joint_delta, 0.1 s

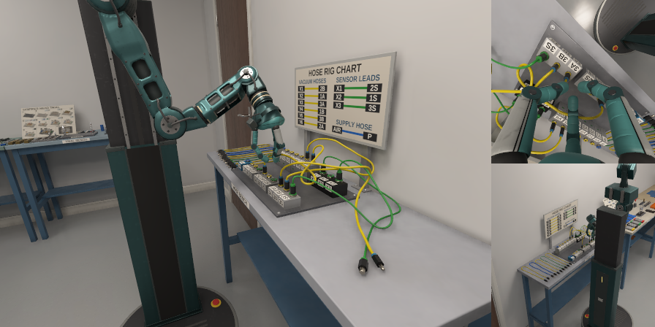R joints -82 11 111 -40 -99 -120, 205 372 1018, 4 10 -99, -99 -16 -5, 18, tips 0 -17 152, 16 9 153, -15 9 152. Torso joints 829. Base. Camera 870 56 1230, -90 31 -30, 34 94 -6

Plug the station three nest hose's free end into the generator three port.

R488479603481467477501t500500500i499500500m500500500 B500500500
